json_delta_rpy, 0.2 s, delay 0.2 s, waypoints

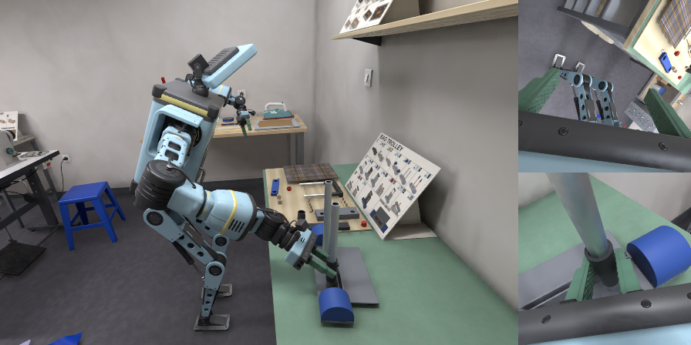R 510 -623 864, 78 -41 -47, -46 -89 0, 27. L 275 482 957, 20 -55 -81, 29 -76 58, 110. Base. Camera 333 -1171 1403, 0 91 -40, 100 -3 -7

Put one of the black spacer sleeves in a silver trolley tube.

{"right": {"position": {"x": 0.0, "y": 0.0, "z": -2.9}, "rotation": {"roll": 0.6, "pitch": 0.4, "yaw": -0.2}, "grip": 0.39}, "left": {"position": {"x": -0.1, "y": -0.5, "z": 0.2}, "rotation": {"roll": -0.1, "pitch": -0.4, "yaw": -0.5}}, "base": {"forward": -0.3, "left": 0.4, "turn_left": 0.0}}
